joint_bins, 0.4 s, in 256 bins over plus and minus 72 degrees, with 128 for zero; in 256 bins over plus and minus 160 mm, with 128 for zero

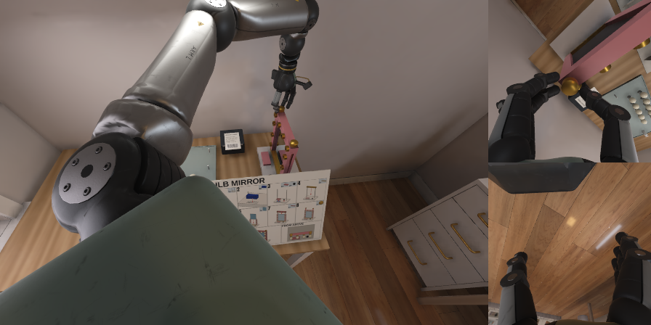R joints 10 25 -116 39 -2 -18 111, 92 -351 411, 0 -12 -99, 100 4 -1, 126, tips 0 -79 143, 23 77 145, 0 78 144, -23 78 145. L joints 108 40 -122 56 -81 22 116, 637 441 1059, 0 0 -100, -98 -20 0, 31, tips 0 25 145, 23 -24 147, 0 -23 146, -23 -100 132. Torso joints 808. Base. Head 49 53. Camera 103 56 1527, 40 45 -80, 75 -66 0

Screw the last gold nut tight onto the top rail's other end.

128 127 128 127 128 129 128 255 128 128 128 128 128 128 128 128 128 128 128 128 128 130 130 131 127 126 196 63 128 128 128 128 128 128 128 128 128 128 128 128 129 128 128 128 128 128
